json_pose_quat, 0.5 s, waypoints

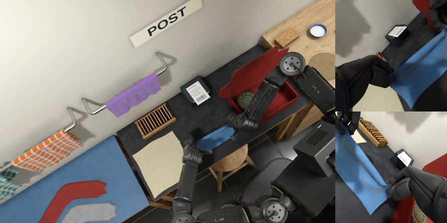R 450 24 85, -2 5 -100, 100 -2 -2, 0, tips 14 36 103, 18 48 105, 3 48 104, -11 43 103, -23 45 92. L 499 212 95, -2 -6 -100, -92 38 -1, 0, tips 14 -37 103, 19 -47 105, 4 -45 104, -11 -41 102, -23 -43 92. Base. Camera 138 340 1502, 38 -10 -92, -67 -72 -19
{"right": {"position": [0.450, 0.024, 0.085], "rotation": [0.027, -0.713, -0.701, -0.010], "gripper": 0.000, "thumb": [0.014, 0.036, 0.103], "index": [0.018, 0.048, 0.105], "middle": [0.003, 0.048, 0.104], "ring": [-0.011, 0.043, 0.103], "little": [-0.023, 0.045, 0.092]}, "left": {"position": [0.499, 0.212, 0.095], "rotation": [0.022, 0.555, -0.831, 0.019], "gripper": 0.000, "thumb": [0.014, -0.037, 0.103], "index": [0.019, -0.047, 0.105], "middle": [0.004, -0.045, 0.104], "ring": [-0.011, -0.041, 0.102], "little": [-0.023, -0.043, 0.092]}, "base": [0.000, 0.000, 0.000]}

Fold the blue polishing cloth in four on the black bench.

{"right": {"position": [0.482, 0.016, 0.058], "rotation": [0.021, -0.726, -0.688, -0.014], "thumb": [0.015, 0.052, 0.096], "index": [0.016, 0.038, 0.101], "middle": [0.004, 0.044, 0.102], "ring": [-0.011, 0.044, 0.103]}, "left": {"position": [0.530, 0.204, 0.065], "rotation": [0.019, 0.562, -0.827, 0.017], "thumb": [0.015, -0.054, 0.095], "index": [0.017, -0.035, 0.100], "middle": [0.004, -0.042, 0.103], "ring": [-0.011, -0.042, 0.102]}}
